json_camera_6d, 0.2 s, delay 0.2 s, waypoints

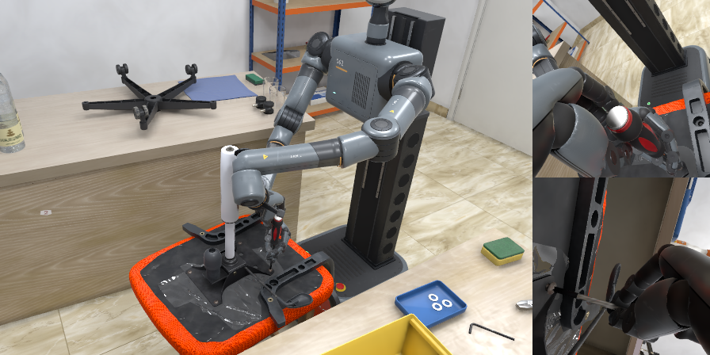R 12 232 1288, -33 85 -41, 93 22 -30, 0, tips 18 46 123, 24 57 127, 6 48 125, -13 54 120. L 15 129 1209, -3 79 62, -47 53 -70, 11, tips 13 -36 120, 25 -66 124, 6 -62 122, -14 -43 56. Camera 1584, 3 -84 -54
{"right": {"position": [0.012, 0.232, 1.288], "rotation": [0.164, 0.477, 0.864, 0.930, 0.217, -0.296], "gripper": 0.000, "thumb": [0.018, 0.046, 0.123], "index": [0.024, 0.057, 0.127], "middle": [0.006, 0.048, 0.125], "ring": [-0.013, 0.054, 0.120]}, "left": {"position": [0.015, 0.129, 1.209], "rotation": [0.881, 0.311, -0.357, -0.473, 0.533, -0.702], "gripper": 0.011, "thumb": [0.013, -0.036, 0.120], "index": [0.025, -0.066, 0.124], "middle": [0.006, -0.062, 0.122], "ring": [-0.014, -0.043, 0.056]}}

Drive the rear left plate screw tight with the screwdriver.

{"right": {"position": [0.010, 0.231, 1.290], "rotation": [0.162, 0.474, 0.865, 0.930, 0.219, -0.294], "gripper": 0.000, "thumb": [0.019, 0.058, 0.118], "index": [0.023, 0.042, 0.121], "middle": [0.006, 0.044, 0.123], "ring": [-0.013, 0.054, 0.120]}, "left": {"position": [0.015, 0.129, 1.210], "rotation": [0.997, 0.068, -0.048, -0.080, 0.607, -0.791], "gripper": 0.026, "thumb": [0.013, -0.025, 0.121], "index": [0.026, -0.076, 0.124], "middle": [0.006, -0.071, 0.123], "ring": [-0.014, -0.043, 0.058]}}
